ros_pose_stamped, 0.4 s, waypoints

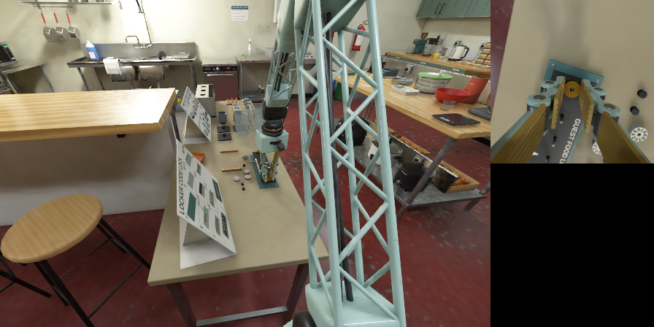R 645 -320 57, 0 -1 -100, 22 98 -1, 25. Base. Head -31 36. Camera 55 165 680, 69 -41 -59, -51 -86 0
pose: {position: {x: 0.6450, y: -0.3201, z: 0.0571}, orientation: {x: -0.109, y: -0.994, z: 0.003, w: 0.002}}
gripper: {position: 0.0248}
base: {forward: 0.0000, left: 0.0000, turn_left: 0.000}
head: {pan: -0.538, tilt: 0.628}

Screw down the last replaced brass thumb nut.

pose: {position: {x: 0.6461, y: -0.3192, z: 0.0583}, orientation: {x: -0.129, y: -0.992, z: 0.001, w: 0.003}}
gripper: {position: 0.0002}
base: {forward: 0.0006, left: -0.0007, turn_left: 0.000}
